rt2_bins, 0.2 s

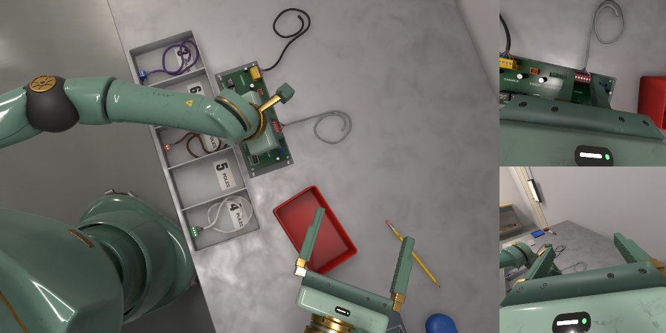R 467 -380 321, 95 28 -14, 29 -95 13, 110. L 571 -183 41, 33 -27 -90, -57 -82 3, 29. Camera 398 -237 870, 9 6 -99, 59 -81 1

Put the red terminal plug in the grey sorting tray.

0 130 130 128 128 128 128 0 129 129 129 128 129 129 254
